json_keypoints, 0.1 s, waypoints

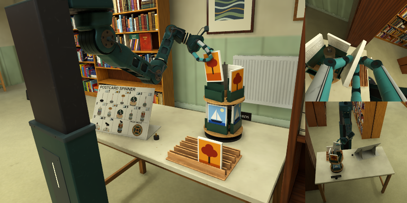R 590 -183 1160, -17 -81 -56, -97 24 -5, 5, tips 0 -18 152, 6 3 151, -7 4 148. Base. Camera -429 -679 1333, 71 62 -32, 64 -77 -8
{"arm": {"points": [610.9, -86.0, 1227.0, 602.2, -186.1, 1160.2, 578.2, -180.1, 1158.9], "thumb": [0.0, -17.7, 152.5], "index": [5.9, 3.4, 151.3], "middle": [-6.5, 3.8, 148.5]}, "base": [0.0, 0.0, 0.000]}

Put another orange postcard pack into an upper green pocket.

{"arm": {"points": [614.5, -88.4, 1208.3, 602.6, -186.4, 1139.4, 583.3, -181.3, 1138.2], "thumb": [0.0, -1.1, 144.6], "index": [-10.5, -6.1, 140.0], "middle": [4.8, -2.4, 141.6]}, "base": [-0.1, 0.0, 0.001]}
